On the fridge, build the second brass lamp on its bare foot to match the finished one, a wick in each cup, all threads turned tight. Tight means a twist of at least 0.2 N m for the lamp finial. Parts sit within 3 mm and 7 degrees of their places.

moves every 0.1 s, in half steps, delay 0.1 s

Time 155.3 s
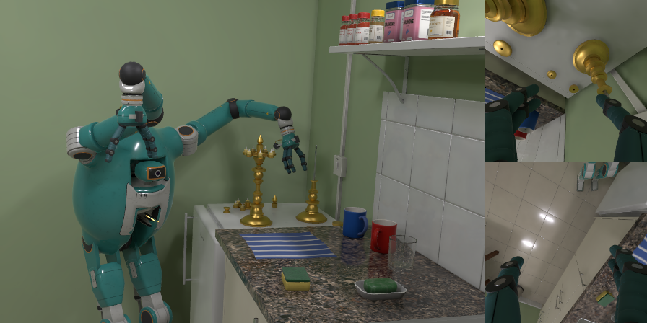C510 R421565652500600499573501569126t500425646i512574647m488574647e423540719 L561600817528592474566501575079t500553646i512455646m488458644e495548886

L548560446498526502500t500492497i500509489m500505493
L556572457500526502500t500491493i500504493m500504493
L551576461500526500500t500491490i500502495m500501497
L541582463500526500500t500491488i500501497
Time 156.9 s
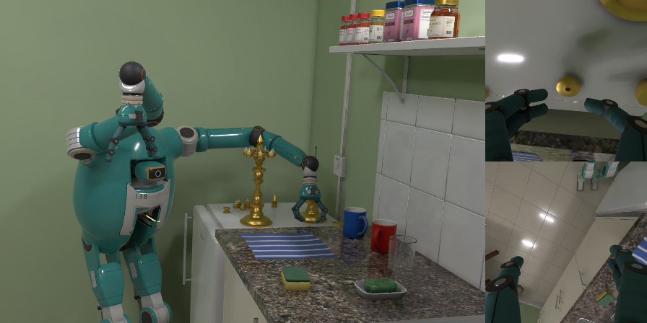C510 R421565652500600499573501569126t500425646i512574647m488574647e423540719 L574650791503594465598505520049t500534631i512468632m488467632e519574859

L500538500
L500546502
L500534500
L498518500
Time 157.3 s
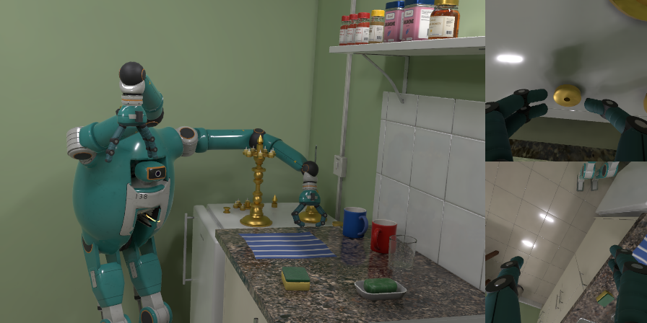C510 R421565652500600499573501569126t500425646i512574647m488574647e423540719 L574657791503594465598505520049t500534631i512467631m488467632e519578857

hold
hold
Lt500495499i500505500m500505499
hold
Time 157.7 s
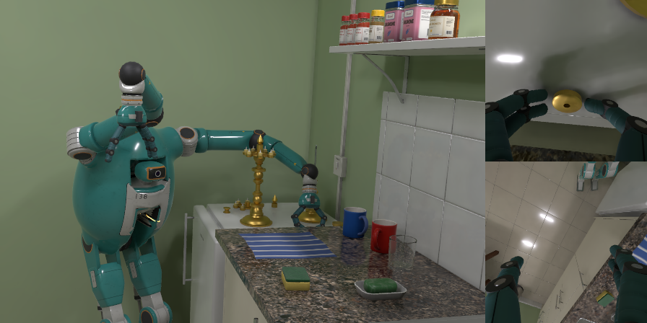C510 R421565652500600499573501569126t500425646i512574647m488574647e423540719 L574658791503594465598505520048t500533630i512468631m488468632e519578857

Lt500496499
L502504502i500505500m500506499
Li500505501m500505500
Lm500505500
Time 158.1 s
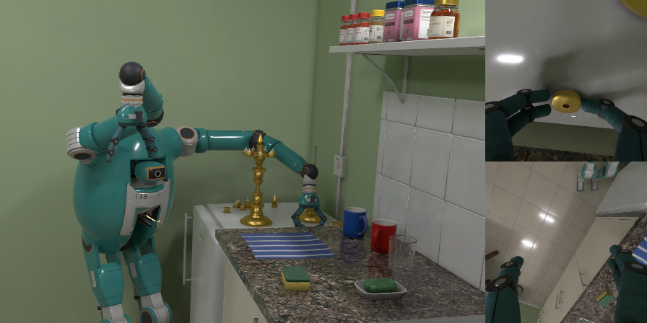C510 R421565652500600499573501569126t500425646i512574647m488574647e423540719 L574658791502594465598505520038t500529629i512473630m488474631e519578857

Li500505501m500505500
Li500505501m500501500
hold
Li500505500m500499499
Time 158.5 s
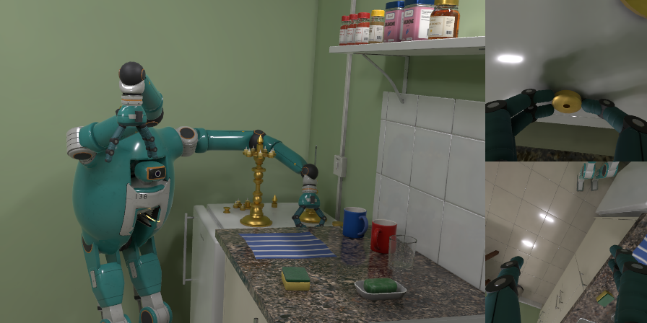C510 R421565652500600499573501569126t500425646i512574647m488574647e423540719 L574658791502594465598505520035t500529629i512477630m488476631e519578857

Lt500498500i500500501m500501499
Lt500494498i500503499m500505498
Lt500490497i500506498m500508498
Lt500488496i500508497m500510497
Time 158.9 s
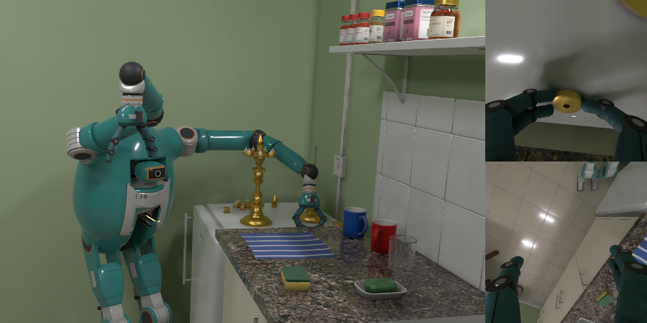C510 R421565652500600499573501569126t500425646i512574647m488574647e423540719 L574658791502594465598505520034t500528629i512478630m488476630e519578857

Lt500489496
L500500502i500509497m500511496
L500498500
hold
Lt500490496i500508497m500509496
Lt500492497i500506498m500508497
hold
L500494502
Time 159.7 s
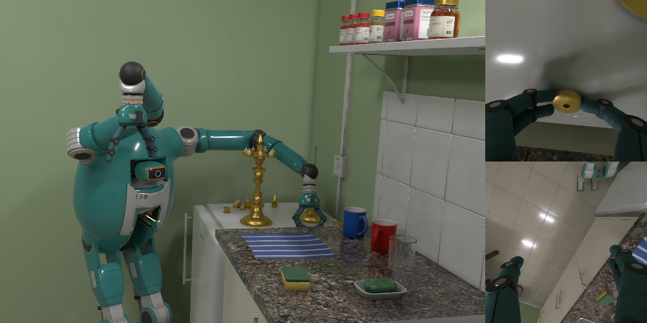C510 R421565652500600499573501569126t500425646i512574647m488574647e423540719 L574658791503594465598505520033t500528630i512478631m488476631e519578857

L501474504498498500500
L500448512496494499500
L498424527493486497500
L499410543489478498500i500507497m500509496
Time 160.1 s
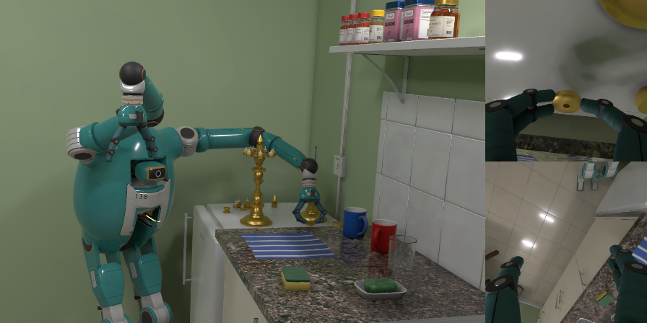C510 R421565652500600499573501569126t500425646i512574647m488574647e423540719 L574647794506593463597504526033t500527630i512478631m488476631e517572863

L500406549487476496500t500491496i500508496m500510495
L502406548489476496500t500490496i500509496m500511495
L506404539494476499500t500489496
L513400530500476502500
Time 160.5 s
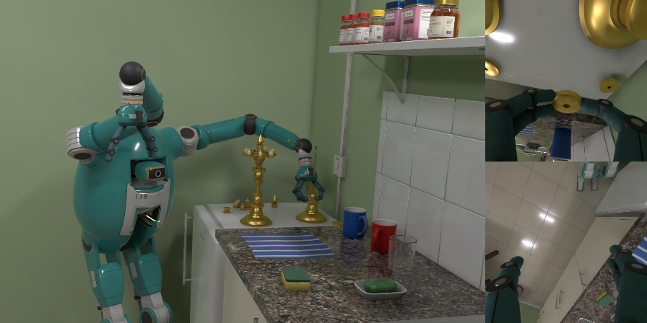C510 R421565652500600499573501569126t500425646i512574647m488574647e423540719 L575626804516589458590504543033t500528630i512478631m488476631e509560875

L518400523505478503500
L524398521509480505500
L525398516509480507500
L525400514509480509500
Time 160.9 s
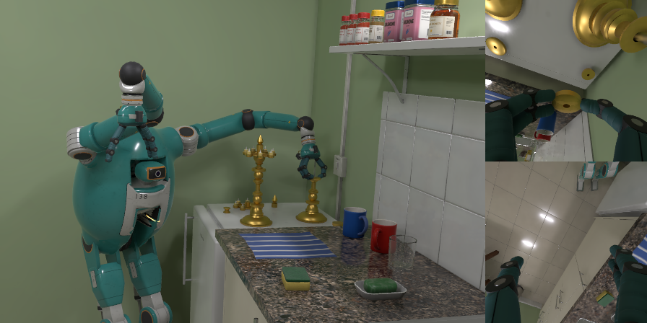C510 R421565652500600499573501569126t500425646i512574647m488574647e423540719 L580604808519592465582505557033t500527630i512478631m488476631e509557873

L523400517509480509500
L522400523509480507500
L512408539507478503500
L501418555502474502500
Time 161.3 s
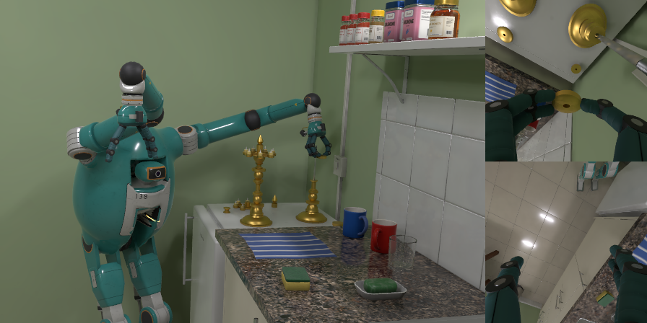C510 R421565652500600499573501569126t500425646i512574647m488574647e423540719 L584582814520594473571505570033t500527630i512478631m488476631e513555865

L490432575497472496500
L483448582495474493500
L481466570497480492500
L486480549497486496500
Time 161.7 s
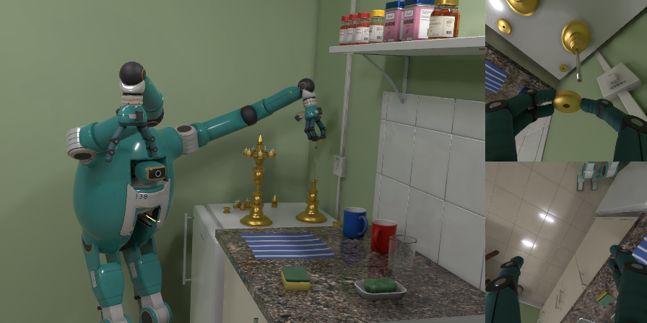C510 R421565653500600499573501569126t500425646i512574647m488574647e423540719 L582570831528593475557505582033t500527630i512478631m488476631e506551874

L494492523498492498500
L499498506
hold
hold
L500510498
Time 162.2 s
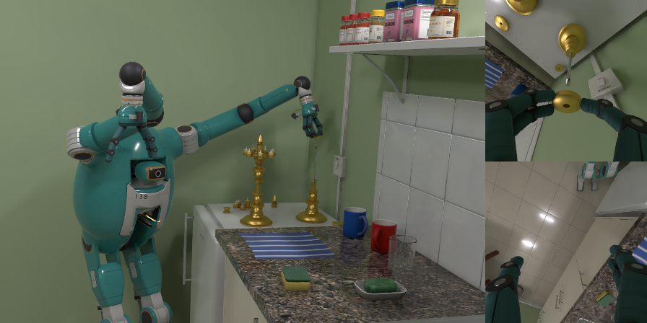C510 R421565652500600499573501569126t500425646i512574647m488574647e423540719 L581569834530592475554505584033t500527630i512478631m488476631e504551877

L498524498
L498530500
L500528500
L500526500
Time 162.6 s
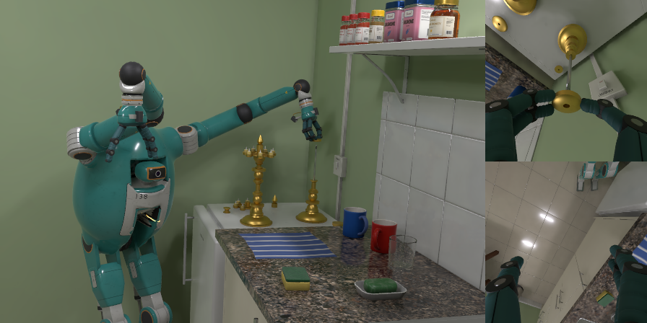C510 R421565652500600499573501569126t500425646i512574647m488574647e423540719 L581574834530592475554505584033t500527630i512478631m488476631e502551879

L498524500
L500524500
L500528500
L500534502
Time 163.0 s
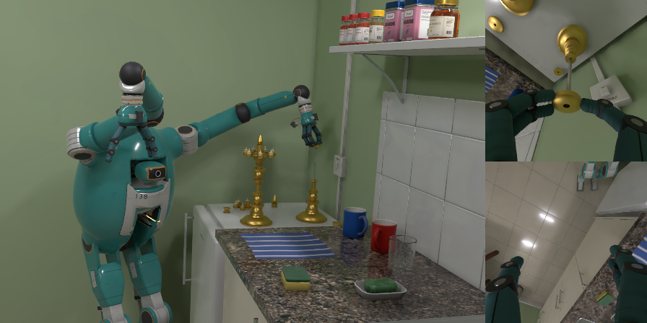C510 R421565652500600499573501569126t500425646i512574647m488574647e423540719 L581580833530592475554505584033t500527630i512478631m488476631e501550881

L500544500
L500558500
L498572500
L498582500
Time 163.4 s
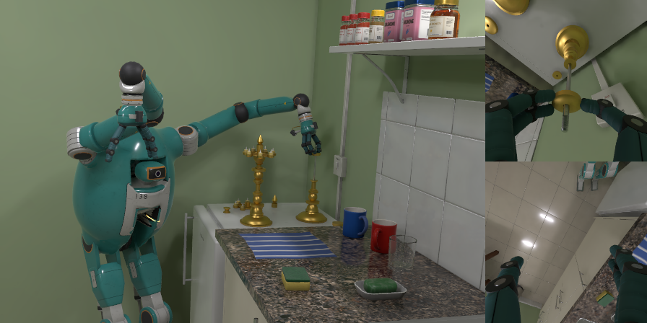C510 R421565652500600499573501569126t500425646i512574647m488574647e423540719 L581591834530592475554505584033t500527630i512478631m488476631e498550883

L500584500e497510509
L500574502e501508504
L500558498e500506502
L498542500e502502500
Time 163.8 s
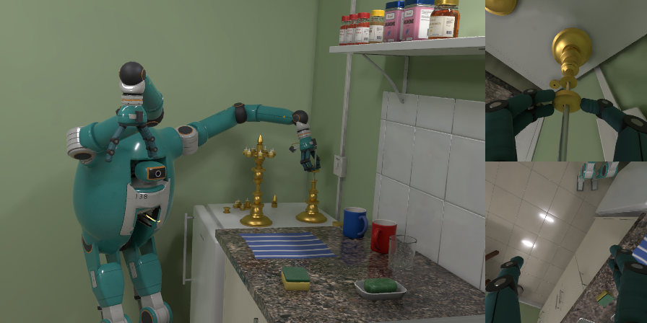C510 R421565652500600499573501569126t500425646i512574647m488574647e423540719 L581609834530592475554505584033t500527630i512478631m488476631e498551884

L500524498t500492497i500507498m500509496
L500514502t500497499i500502499m500503499
L500508500t500501500i500499500m500499500
L500502500t500502500i500498500m500498500
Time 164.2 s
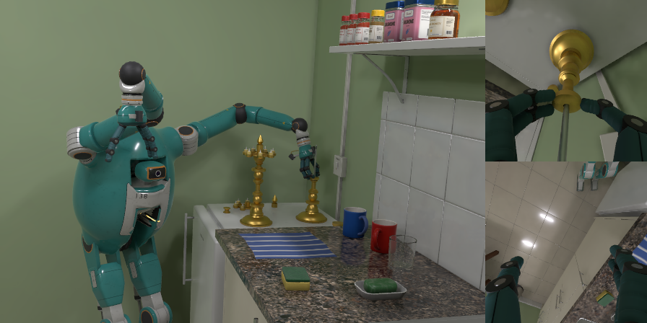C510 R421565652500600499573501569126t500425646i512574647m488574647e423540719 L581614834530592475554505584033t500528630i512478631m488476631e498551884

Lt500504500i500496500m500496500
Lt500505500i500495500m500495500
Lt500507502i500491501m500492501
Lt500504501
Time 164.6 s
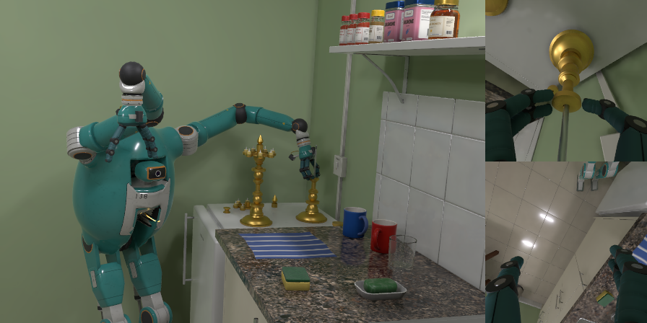C510 R421565652500600499573501569126t500425646i512574647m488574647e423540719 L581614834530592475554505584042t500532630i512474631m488472632e498551884

hold
L491494506t500499500
L478488514t500499500
L465478522
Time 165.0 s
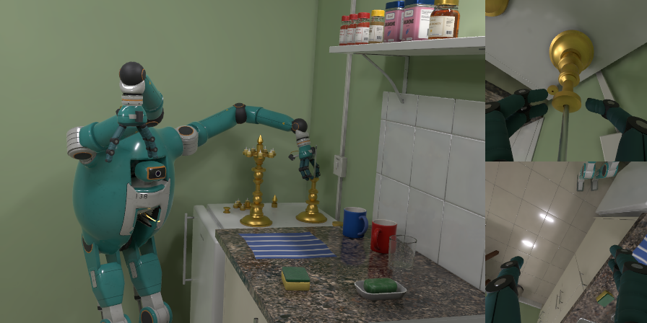C510 R421565652500600499573501569126t500425646i512574647m488574647e423540719 L579613835530592475554505584050t500535631i512468632m488467632e496550886

L458466527
L465462522
L480466511
L492476503
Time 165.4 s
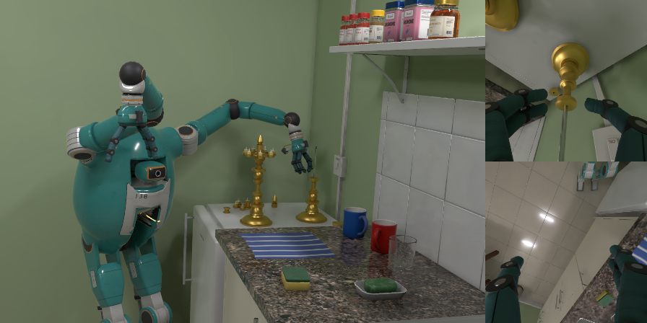C510 R421565652500600499573501569126t500425646i512574647m488574647e423540719 L572606840530592475554505584050t500534631i512467632m488467632e489546891

hold
hold
hold
Li500499501
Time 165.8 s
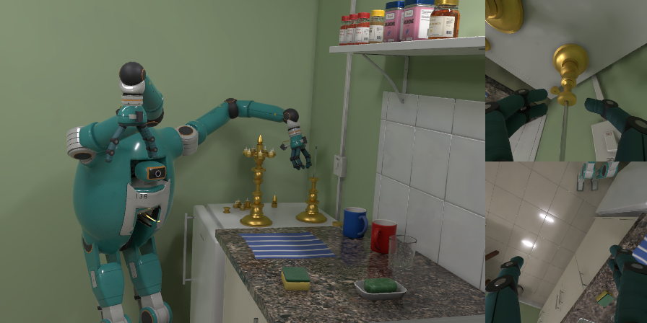C510 R421565652500600499573501569126t500425646i512574647m488574647e423540719 L571604840530592475554505584050t500534631i512467632m488467632e489546891

Lt500506506i500493506m500494505
Lt500517513i500480513m500481513
Lt500530515i500470514m500470514
Lt500534509i500467509m500467509
hold
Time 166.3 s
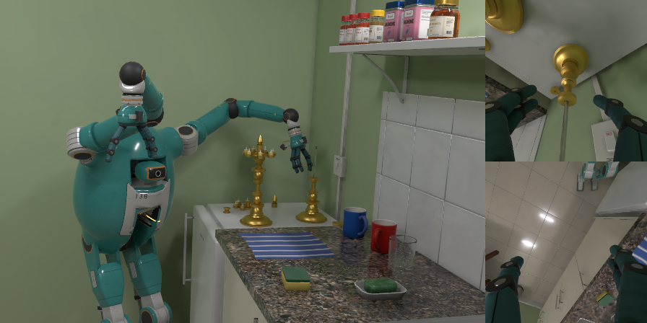C510 R421565652500600499573501569126t500425646i512574647m488574647e423540719 L571604840530592475554505584107t500562647i512437647m488438647e489546891

Lt500513499i500489500m500488500
hold
hold
L488496490502510500500t500495500i500505500m500505500
L476492476502520502500t500488500i500512500m500512500
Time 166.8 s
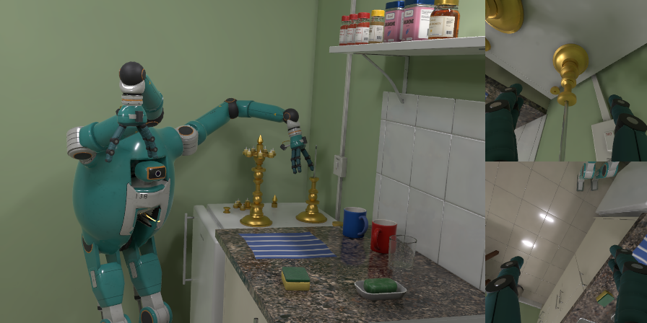C510 R421565652500600499573501569126t500425646i512574647m488574647e423540719 L571604840529592475555505583126t500575646i512426647m488426647e488546891

L466488463502526502500
L462486455504532501500t500490499i500510499m500510499
L462488455505536503500t500493499i500510499m500510499
L466494455503536504500t500494500i500511500m500511500
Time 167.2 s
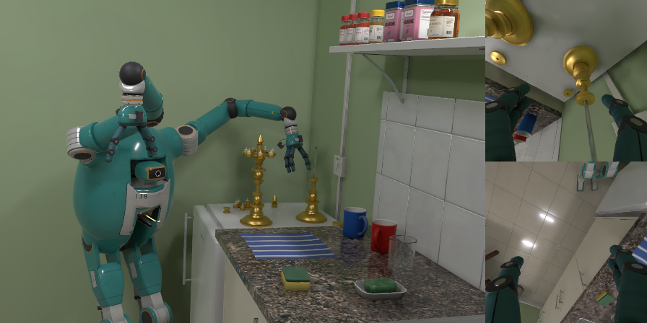C510 R421565652500600499573501569126t500425646i512574647m488574647e423540719 L563601831523593472572503570105t500562646i512440647m488440647e489546890

L475502457502536502500t500495500i500512500m500512500
L483510460502536500500t500494500i500512500m500513500
L492516461500536500500t500493500i500512500m500512500
L500522464500536500500t500492500i500512500m500512500
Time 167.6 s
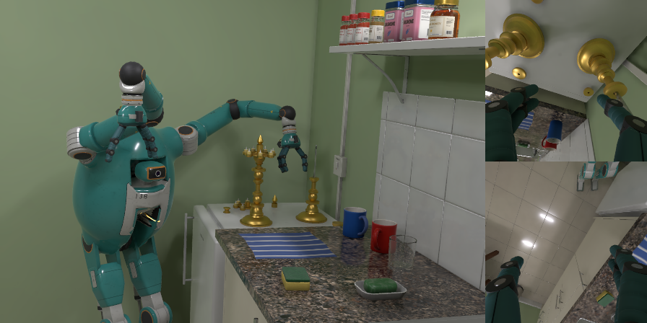C510 R421565652500600499573501569126t500425646i512574647m488574647e423540719 L558602822514594469588503547084t500555646i512454647m488454647e493548888

L509530466500534500500t500491500i500511500m500511500
L513538469500534498500t500491500i500505500m500505500
L518542471500536498500t500491500i500505500m500505500
L518544475500536498500t500491500
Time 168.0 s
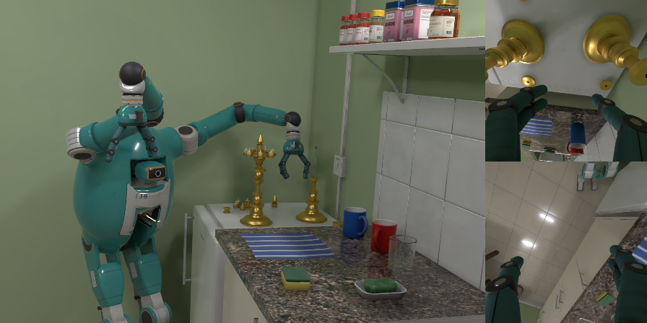C510 R421565652500600499573501569126t500425646i512574647m488574647e423540719 L559610815505594466598502522063t500545646i512464647m488464647e501552882

L513546482498534498500t500500499i500501500m500501500
L504548489498534498500t500491499i500508499m500509499
L486550502498534498500t500497500i500501500m500501500
L466552518498534498500t500495500
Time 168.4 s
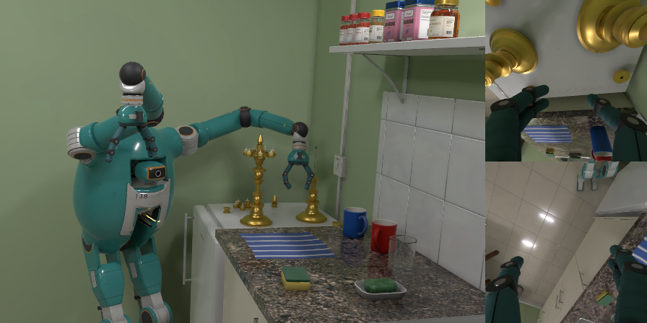C510 R421565652500600499573501569126t500425646i512574647m488574647e423540719 L561620811497594465600501495052t500538645i512469646m488469646e505555878

L446546539498530498500t500498500
L431540552496524499500i500498500
L426538558496520501500e450476542
L424538559498518500500e451480538
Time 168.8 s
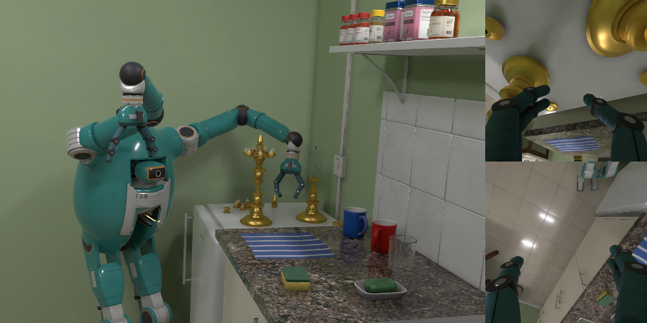C510 R421565652500600499573501569126t500425646i512574647m488574647e423540719 L548630820490593465597500474050t500535645i512467647m488467647e497551886

L424536557498518500500e451480534
L424538559498518502500
L426536558496520501500
L428536556498520500500
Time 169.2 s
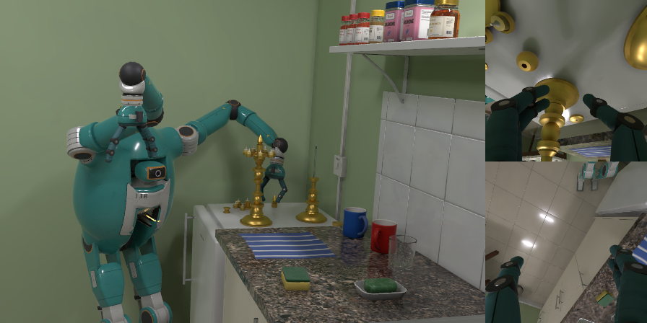C510 R421565652500600499573501569126t500425646i512574647m488574647e423540719 L531638833485592464592500461050t500534645i512467647m488467647e486546892

L441528546498514502500
L459520533498510502500
L479510518500506500500
hold
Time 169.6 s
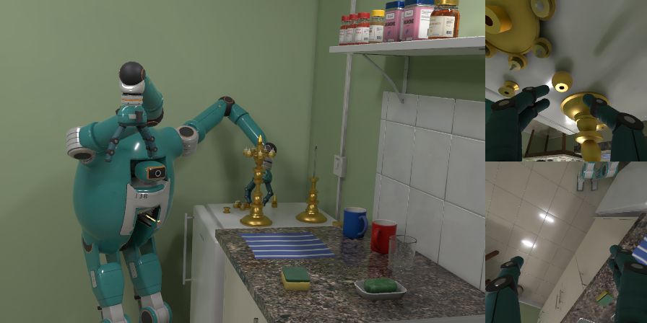C510 R421565652500600499573501569126t500425646i512574647m488574647e423540719 L520644843481592465588499452050t500534645i512467647m488467647e481544895

hold
hold
L500526500
L500548498
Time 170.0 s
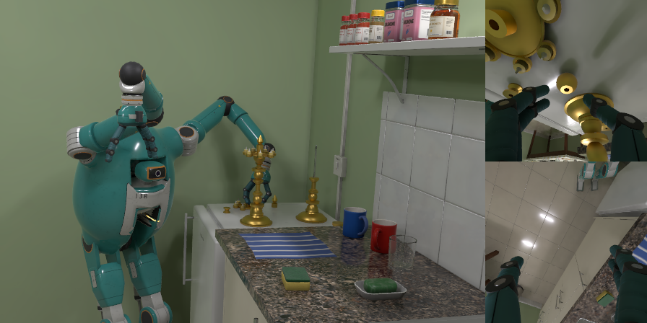C510 R421565652500600499573501569126t500425646i512574647m488574647e423540719 L519646843481592465587500451050t500534645i512467647m488467647e482545894

L502544498
L502526500
L500512502
hold
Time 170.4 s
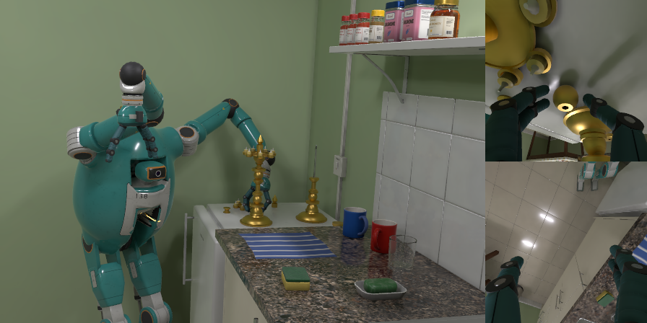C510 R421565652500600499573501569126t500425646i512574647m488574647e423540719 L520653843481592465587500451050t500534645i512467647m488467647e486547893

hold
L500500500t500496500i500504500m500504500
Li500505500m500505500
Lt500496500i500505500m500505500
Lt500496500i500505500m500505500
Lt500496500i500505500m500505500
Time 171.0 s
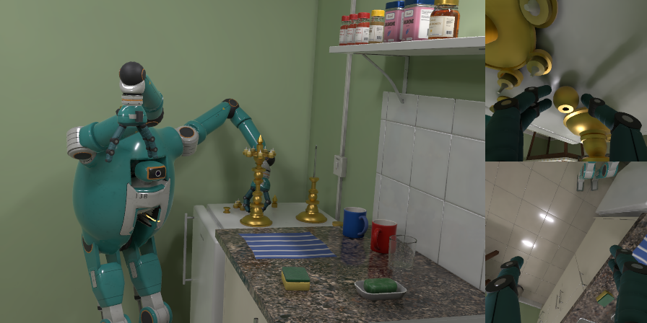C510 R421565652500600499573501569126t500425646i512574647m488574647e423540719 L520653843481592465587500451041t500530645i512472647m488472647e486547893

Lt500496500i500505500m500505500
Lt500496500i500505500m500505500
Lt500501500i500505500m500505500
Lt500501500i500505500m500500499
Lt500497499i500501499m500502499
Lt500491498i500503499m500505499
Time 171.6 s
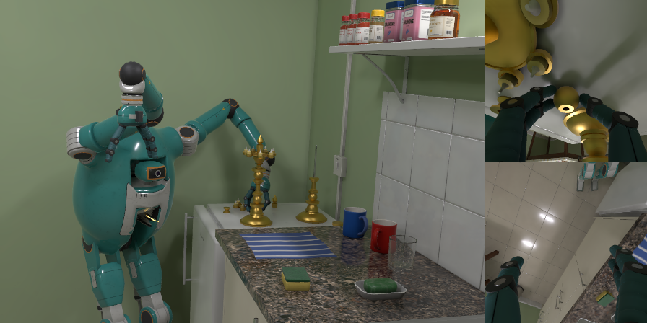C510 R421565652500600499573501569126t500425646i512574647m488574647e423540719 L520653843481592465587500451034t500529645i512478647m488476647e486547893

Lt500486497i500506498m500509498
Lt500490497i500506498m500507498
Lt500491498m500507498
Li500507498m500508498
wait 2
L508476499500496500500e485498508
L520450497500492500500
L543434493498482500500t500489497i500507498m500508498
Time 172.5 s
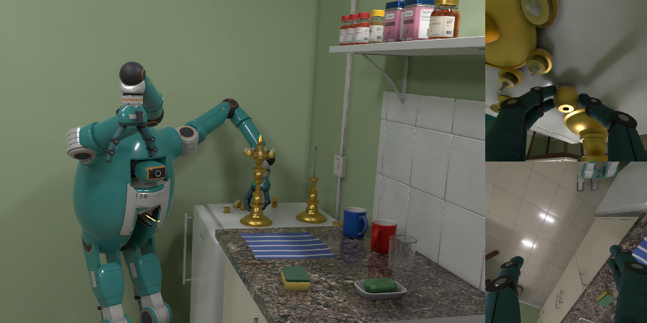C510 R421565652500600499573501569126t500425646i512574647m488574647e423540719 L521649843482592465588500453032t500526645i512478646m488477647e484546894

L565430489498472500500t500488497i500508498m500509498
L577434488498466500500t500487496i500509497m500510497
L581438487498464500500
L583440487498464500500m500511497
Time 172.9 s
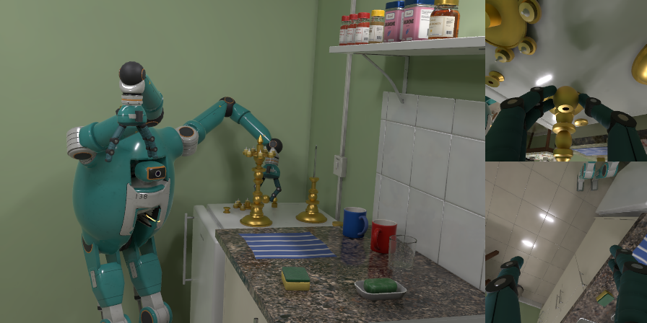C510 R421565652500600499573501569126t500425646i512574647m488574647e423540719 L536635840490591461596499474031t500526645i512478646m488477647e484545893

L581440487498464500500
L577438486498464500500
L568432485500464500500
L552424482502464500500e507502495
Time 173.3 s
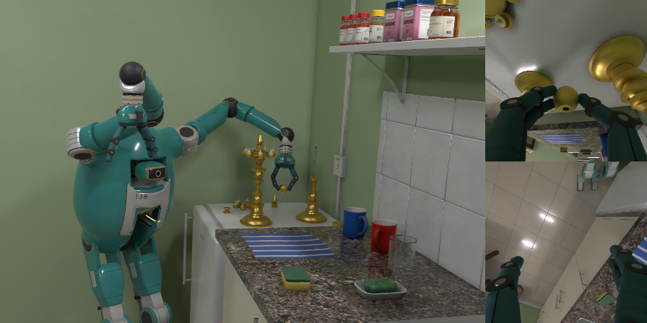C510 R421565652500600499573501569126t500425646i512574647m488574647e423540719 L554621837501591458600500501031t500526645i512478646m488477647e489546890

L535416478504464499500e500498500
L514406475506466499500e494490499
L498400476506466501500e492486499
L490402475507466503500e497490496
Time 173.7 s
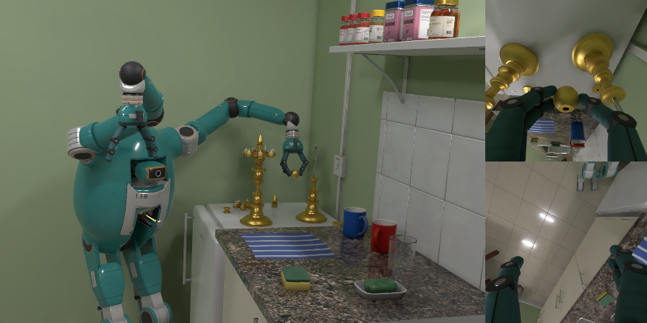C510 R421565652500600499573501569126t500425646i512574647m488574647e423541719 L560602832511592463596499527031t500526645i512478646m488477647e488544890

L492402477507466503500e505494493
L504416485505466503500e516502487
L519428495502464500500
L531440503500464500500
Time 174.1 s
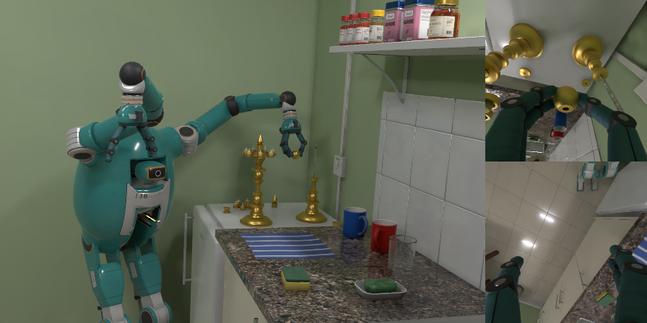C510 R421565652500600499573501569126t500425646i512574647m488574647e423540719 L560582828519594471586499551031t500526645i512478646m488477647e491544887

L540448510498464498500
L547456513495464497500
L549462516495464497500
L552466518497464496500
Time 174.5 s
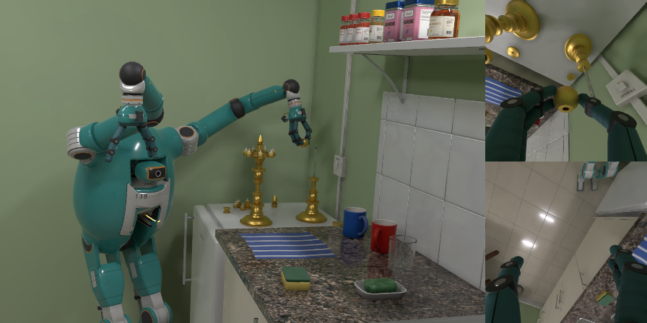C510 R421565652500600499573501569126t500425646i512574647m488574647e423540719 L570571830528593475568499573031t500526645i512478646m488477647e498547883

L550466518497466494500
L541472514499472494500
L528480510499480496500
L515490504500490498500
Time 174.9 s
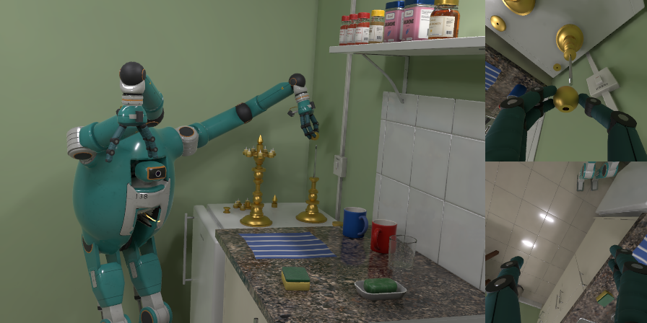C510 R421565652500600499573501569126t500425646i512574647m488574647e423540719 L580565833535591481550499587031t500526645i512478646m488477647e505551876

hold
hold
hold
L498510500
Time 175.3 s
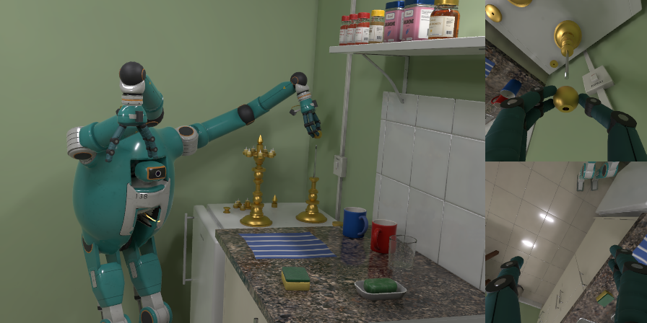C510 R421565652500600499573501569126t500425646i512574647m488574647e423540719 L581564834537591482547499588031t500526645i512478646m488477647e505552876

L498522502
L498526502
L496526503
L498524500
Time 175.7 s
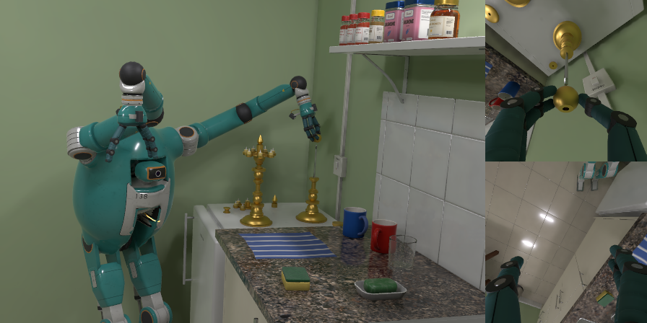C510 R421565652500600499573501569126t500425646i512574647m488574647e423540719 L581570834537591482547499588031t500526645i512478646m488477647e502550879

L498522500
L500522498
L500524500
L498532500
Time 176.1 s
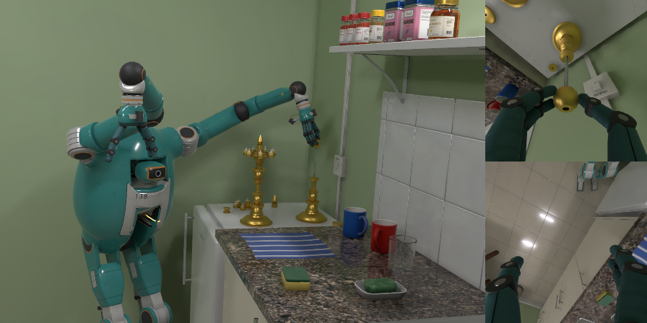C510 R421565652500600499573501569126t500425646i512574647m488574647e423540719 L580575834537591481548499588031t500526645i512478646m488477647e499548881

L498538502
L500552500
L500566500
L500574500
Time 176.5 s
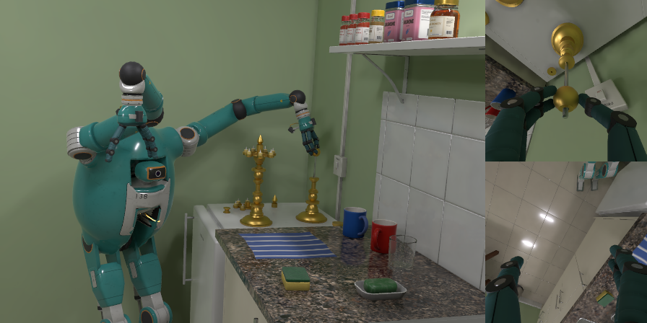C510 R421565652500600499573501569126t500425646i512574647m488574647e423540719 L580587834536591482548499588031t500526645i512478646m488477647e496546884

L498576502
L498568500
L500554500
L500536502
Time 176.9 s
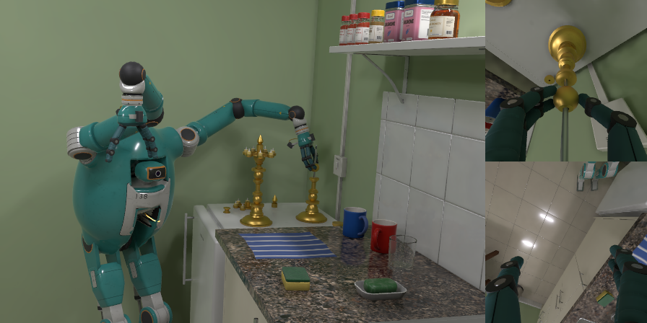C510 R421565652500600499573501569126t500425646i512574647m488574647e423540719 L580602834537591481548499588031t500526645i512478646m488477647e495546884

L498524500t500490497i500507498m500508498
L500512500t500497499i500502499m500503499
L500506500t500501500i500499500m500499500
Lt500502500i500498500m500498500
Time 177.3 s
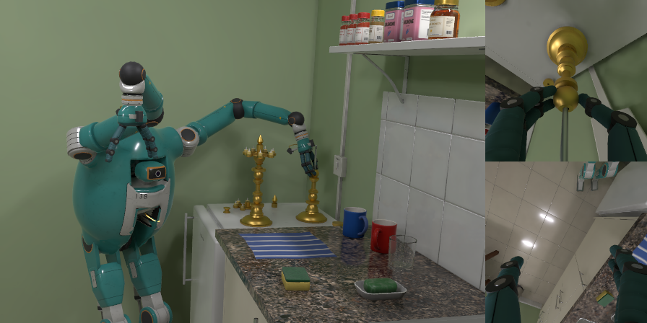C510 R421565652500600499573501569126t500425646i512574647m488574647e423540719 L580606834537591481548499588033t500527645i512477646m488476647e495546884

Lt500503500i500497500m500497500
Lt500504500i500496500m500496500
Lt500508500i500491500m500491500
Lt500505500
Lm500495500
